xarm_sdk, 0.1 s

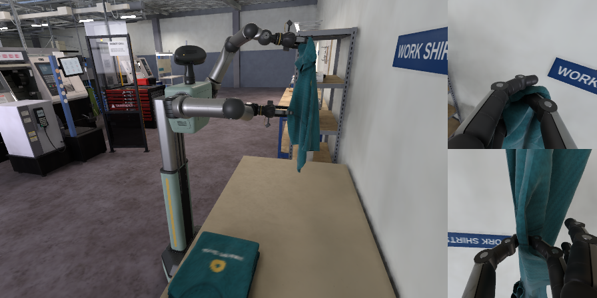R 636 31 519, 100 6 -6, -7 98 -18, 0, tips 0 -10 143, 23 78 145, 0 4 144, -23 78 145. L 704 106 874, 95 29 -13, 31 -94 17, 0, tips 0 -8 140, 23 15 139, 0 -18 152, -23 13 140. Base. Camera 686 -1312 822, -29 88 -36, 95 30 -3
right.set_servo_cartesian([635.7, 30.6, 518.6, -109.9, 79.2, -106.2])
right.set_gripper_position(0)
right.move_thumb(0.0, -9.8, 143.1)
right.move_index(23.0, 77.6, 144.9)
right.move_middle(0.0, 3.9, 143.7)
right.move_ring(-23.0, 77.7, 145.0)
left.set_servo_cartesian([703.7, 106.0, 874.0, 128.7, -77.7, 69.1])
left.set_gripper_position(0)
left.move_thumb(0.0, -7.8, 139.8)
left.move_index(23.0, 14.9, 138.7)
left.move_middle(0.0, -18.2, 152.3)
left.move_ring(-23.0, 13.4, 139.7)
base.move(0.0, 0.0, 0.0)

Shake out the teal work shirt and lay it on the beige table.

right.set_servo_cartesian([631.7, -1.3, 526.9, -103.7, 72.9, -95.1])
right.move_thumb(0.0, 16.7, 126.6)
right.move_index(23.0, 78.2, 145.1)
right.move_middle(0.0, -32.2, 115.5)
right.move_ring(-23.0, 77.1, 145.5)
left.set_servo_cartesian([695.0, 115.9, 868.2, 119.1, -72.0, 76.8])
left.move_thumb(0.0, -24.9, 126.8)
left.move_index(23.0, 14.7, 138.0)
left.move_middle(0.0, 18.1, 136.2)
left.move_ring(-23.0, 14.4, 138.2)
